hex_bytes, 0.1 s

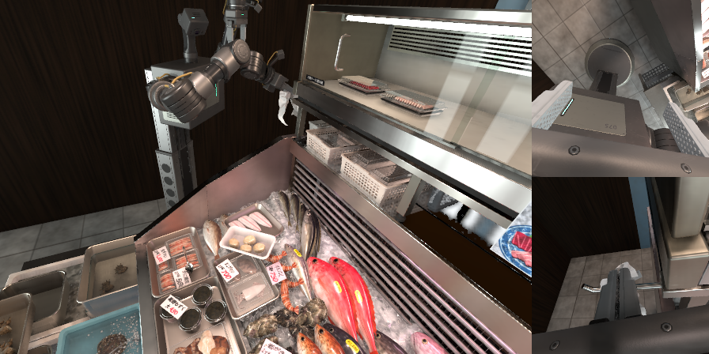R 111 260 1055, 72 47 52, 57 4 -82, 2. L -113 125 1189, 0 100 0, -33 0 -94, 110. Camera 877, 4 55 84, 100 -6 0

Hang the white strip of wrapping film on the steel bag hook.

800800800800800800F98800800800800800800000
